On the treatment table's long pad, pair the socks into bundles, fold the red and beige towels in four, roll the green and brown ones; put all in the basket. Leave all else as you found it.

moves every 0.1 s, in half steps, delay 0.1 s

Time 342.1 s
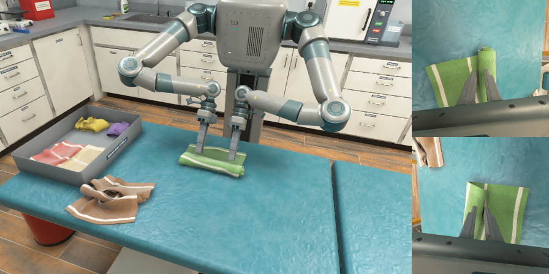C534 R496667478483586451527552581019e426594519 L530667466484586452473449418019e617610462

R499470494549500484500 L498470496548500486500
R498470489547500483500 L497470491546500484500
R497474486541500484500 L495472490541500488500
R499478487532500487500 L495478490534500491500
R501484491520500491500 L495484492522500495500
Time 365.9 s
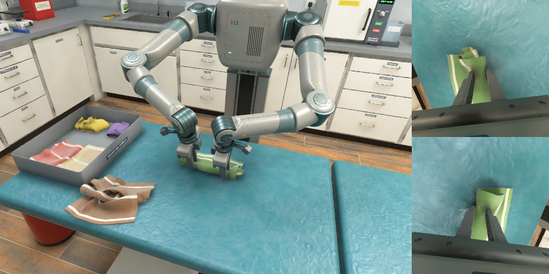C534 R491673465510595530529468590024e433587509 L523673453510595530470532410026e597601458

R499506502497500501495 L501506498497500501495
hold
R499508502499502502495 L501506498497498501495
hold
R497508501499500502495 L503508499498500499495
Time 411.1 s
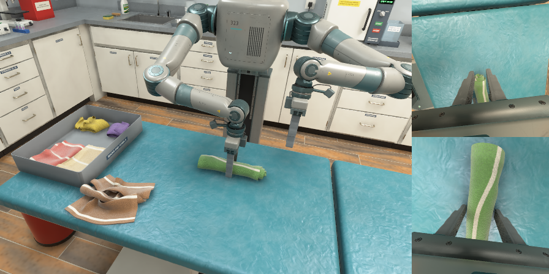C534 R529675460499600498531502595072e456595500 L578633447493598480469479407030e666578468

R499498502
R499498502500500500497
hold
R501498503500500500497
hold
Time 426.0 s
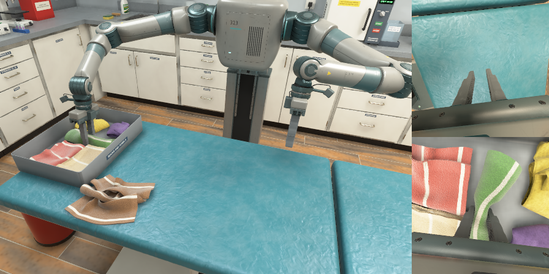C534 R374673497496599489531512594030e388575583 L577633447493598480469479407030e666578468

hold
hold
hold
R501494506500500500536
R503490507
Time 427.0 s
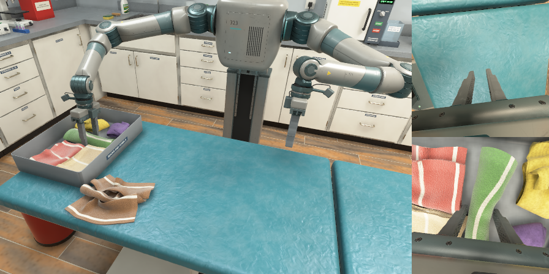C534 R375673499496599490531511595066e388574585 L577633447493598480469479407030e666578468

R502478501
R501456503
R501428503
R503406502
R507390497
R512386493e495464504
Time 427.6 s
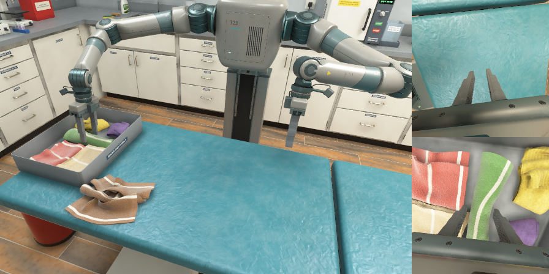C534 R375662499496599490531511594066e387569588 L577633447493598480469479407030e666578468

R519390486e496464495
R527398480
R542412468
R559428457
R564446453
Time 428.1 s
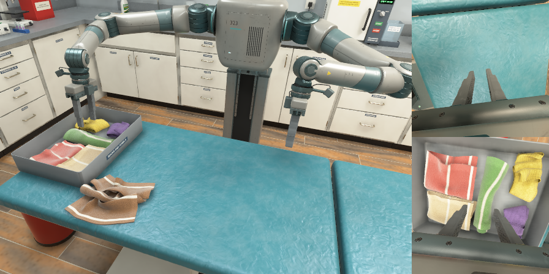C534 R379642495496599490531511595066e387564586 L577633447493598480469479407030e666578468

R560462455
R543478471
R524488485
hold
hold
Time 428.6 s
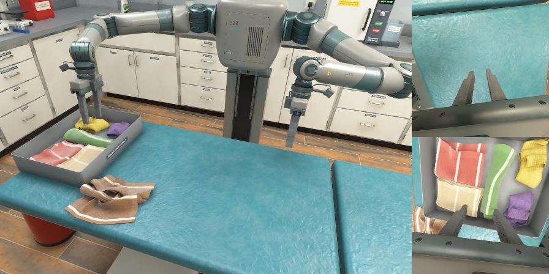C534 R388636488496599490531511595066e387564580 L577633447493598480469479407030e666578468

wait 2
R503498499
R506498499 B500498500
R508498498 B500496500
R511498498 B500495500
R514498497 B500494500
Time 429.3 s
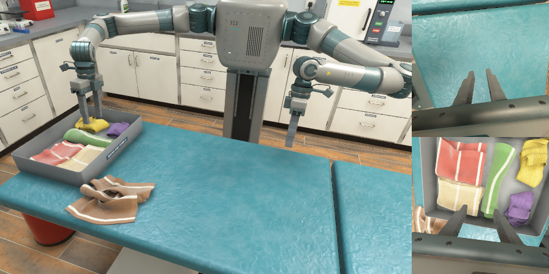C534 R388636488496599490531511595066e387564580 L577633447493598480469479407030e665578468

R519498496 B500493500
R522498495 B500492500
R525498495 B500491499
R528498494 B500489499
R529498492 B500488500
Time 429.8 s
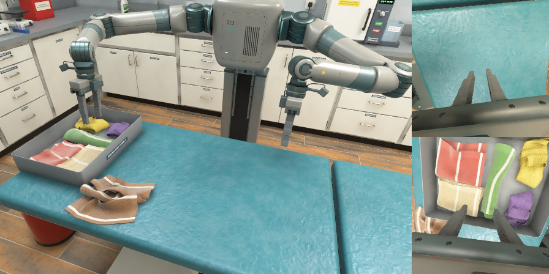C534 R388636488496599490531511594066e383564580 L573633448493598480469479407030e661578469

R532498492 B500487500
R534498491 B500487499
R537498491 B500486499
R541498488 B500485500
R542498487 B500484500
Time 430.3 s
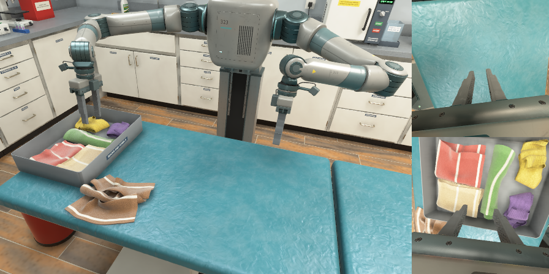C534 R387636489496599490531511594066e376565579 L565633451493598480469479407030e653578471

R542498487 B500484500
R544498488 B500484499
R544498488e506500473 B500483499
R546498487e506498473 B500483499
R545498486 B500483500
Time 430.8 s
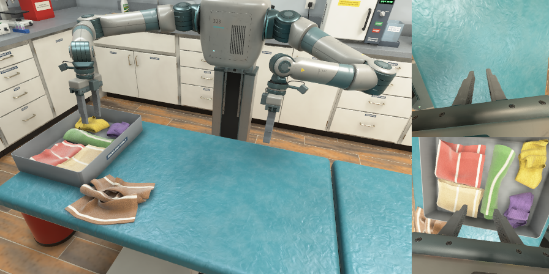C534 R387636489496599490531511594066e368565578 L557633454493598480468479407030e644578474

R546498487 B500483500
R546498487 B500482500
R545498489 B500483499
R544498488 B500483499
R544498488 B500484499
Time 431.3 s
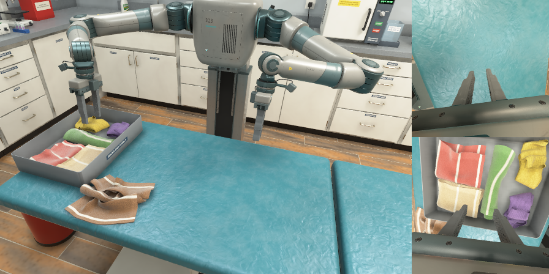C534 R387636489496599490531511594066e362565576 L549633456493598480468479407030e637578476

R544498488 B500484500
R541498488 B500485500
R541498488 B500485500
R538498489 B500486499
R535498490 B500487499
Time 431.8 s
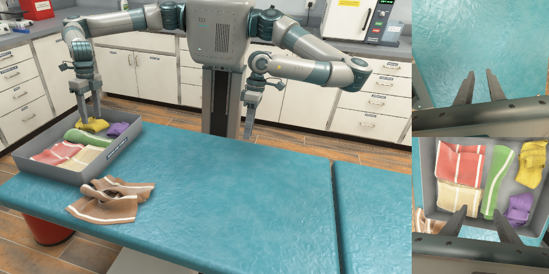C534 R387636489496599490531511594066e356566574 L541633459493598480468479407030e629578479

R534498491 B500488499
R532498492 B500489500
R529498492 B500490500
R526498493 B500491500
R523496494 B500492500
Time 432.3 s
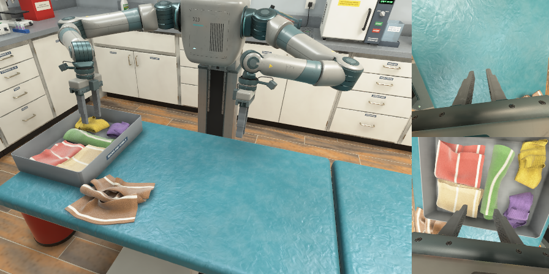C534 R387636489496599490532511594066e351567571 L534633461493598481468479408030e622578481

R519496496 B500493500
R517496496 B500495500
B500496500
R510498499
hold
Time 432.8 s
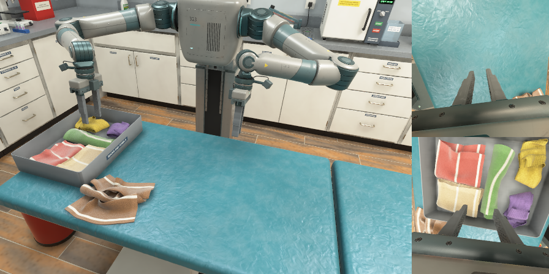C534 R387636489496599490532511594066e349568570 L531633462493598480468479408030e620578482

hold
hold
R502498501
hold
hold
R509498489500502500492 L484502492500498500504
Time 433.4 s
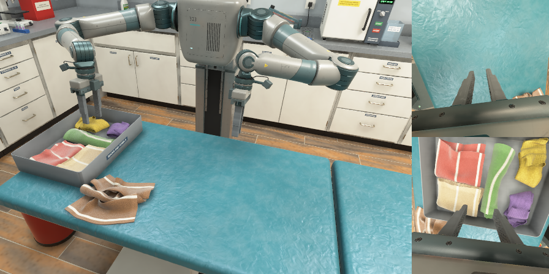C534 R388636488496599490532511594066e349568570 L531633462493598481468479408030e620578482

R522498474500504500500 L464508482503496499500
R535500453501506498492 L437516469504494500500
R542502439501508498500 L416522457506492499500
R546506432501508498492 L402524453506490499500
R547506431501508498500 L397524453504490500500
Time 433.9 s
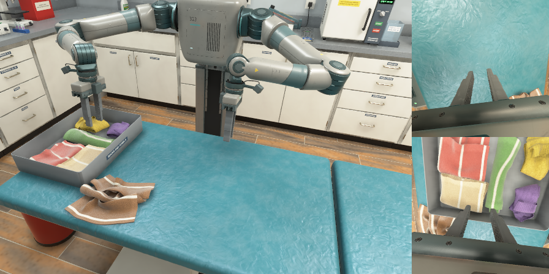C534 R394636479497600491535510593042e354569560 L519637456494598483472483406034e607581475

R546506432501508498492 L396524454504490500500
R544508436501510498500 L397526457504490500500
R543508437500510500500 L394528458504490500500
R539512440500510500500 L392528461504490500500
R536514440500508500500 L388528463504492500500
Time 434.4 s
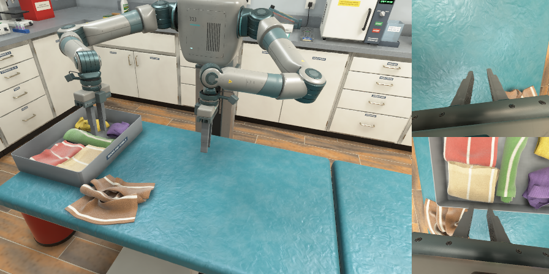C534 R402639466497600493541508591034e363571546 L498642447496599487478487403034e584585469

R535516442501508498500 L386528467503492499500
R534520444501508498500 L383528467503494499500
R530524446501508498500 L384528470503494499500
R529530447501508498500 L385530471504494500500
R525534450501508498500e552514453 L389532473504494500500
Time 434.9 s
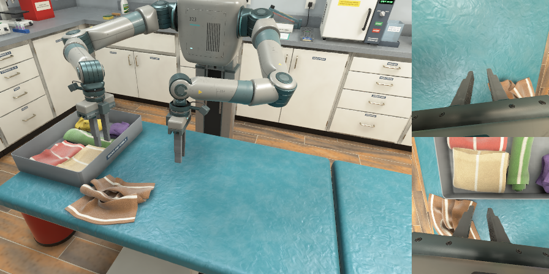C534 R408643454498600494546506588034e372574535 L475648440497600491483491402034e559588467

R522538452500508500500e550514456 L395536475504494500500
R517546456500508500500 L402540475503494499500
R512560460500508500500 L413548477503492499500
R507574464503508499500 L424554477503492499500
R505580470503508499500 L440554482504492500500
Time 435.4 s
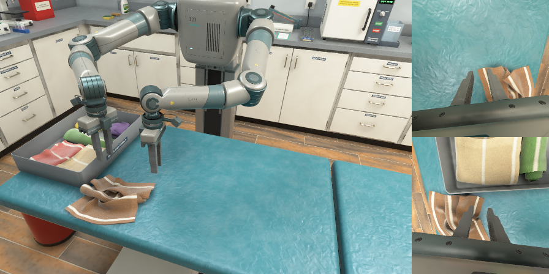C534 R411654445498600496551504586034e381578528 L456657435499600495488495401034e536589471

R502574478 L458550487
R501552487500504500500 L477534492502496501500
hold
hold
hold
